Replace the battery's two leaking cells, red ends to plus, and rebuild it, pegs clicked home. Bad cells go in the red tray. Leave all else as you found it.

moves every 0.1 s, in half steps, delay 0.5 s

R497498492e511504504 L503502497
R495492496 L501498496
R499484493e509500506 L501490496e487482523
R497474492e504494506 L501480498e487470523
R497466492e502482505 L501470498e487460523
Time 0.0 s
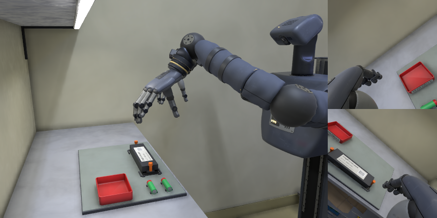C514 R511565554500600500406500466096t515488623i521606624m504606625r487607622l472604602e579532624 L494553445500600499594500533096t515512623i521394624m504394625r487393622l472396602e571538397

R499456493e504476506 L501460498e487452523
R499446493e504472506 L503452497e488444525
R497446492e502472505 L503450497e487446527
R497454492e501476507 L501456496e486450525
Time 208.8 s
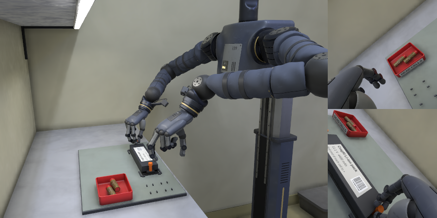C514 R469606541496600492426492433007t515534624i525555625m507558625r490543556l478542551e508541634 L502582443500600500595500530070t515496624i524411626m507411625r490460566l479461560e586521392

Ri498509500r500500504l500499505
R501502496r500500502
R501488498r500500502l500500502
R501474498i499498501l500500502
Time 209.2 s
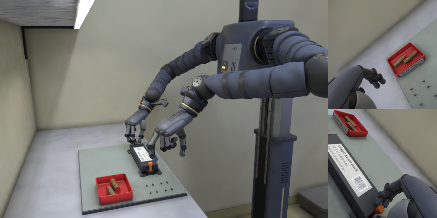C514 R469607541497600492426492433021t515528624i525562625m506565625r490542558l479541552e508541634 L502582443500600500595500530070t515496624i524411626m507411625r490460566l479461560e586521392

R499472502i500495501
R499478504i501494500r500500502
R499488502
Rr500499501
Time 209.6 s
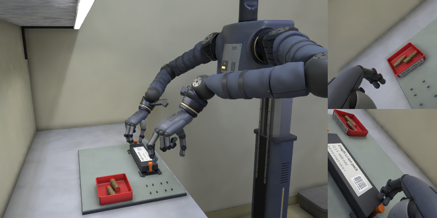C514 R469606541497600492426493433030t515526624i523574625m506568625r490541563l479539558e509541634 L502582443500600500595500530070t515496624i524411626m507411625r490460566l479461560e586521392

Ri500499500
hold
hold
hold
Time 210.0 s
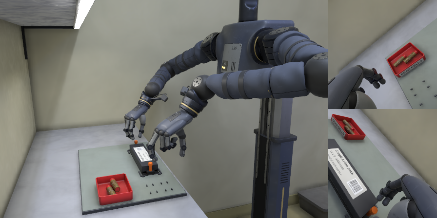C514 R469601542497600492426492433027t515526624i524569625m506568625r490541565l479539559e508538636 L502582443500600500595500530070t515496624i524411626m507411625r490460566l479461560e586521392

R503484510t500491500i500509500m500509500
R503468525500504500500t500483500i500518500m500517500
R503462536503514499500t500480500i500520500m500520500
R504464543504526495500
R504462553506532496500m500506500
R505458562506534496500
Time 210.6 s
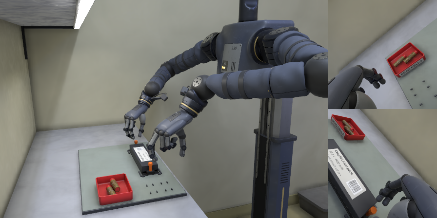C514 R469600542497600492426493433027t515526624i524567625m506568625r491540566l479539559e508538636 L502582443500600500595500530070t515496624i524411626m507411625r490460566l479461560e586521392

R506458565506534496500
R505460562506530496500
R504468549506524496500
R503480531503516497500
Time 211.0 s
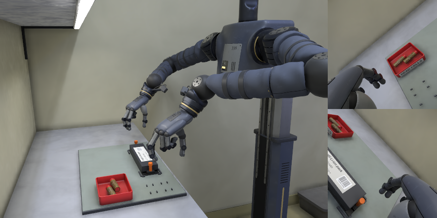C514 R469591552497600494417495444067t514506625i524588625m507589625r491540566l479539559e511532641 L502582443500600500595500530070t515496624i524411626m507411625r490460566l479461560e586521392

R501492513
hold
hold
hold
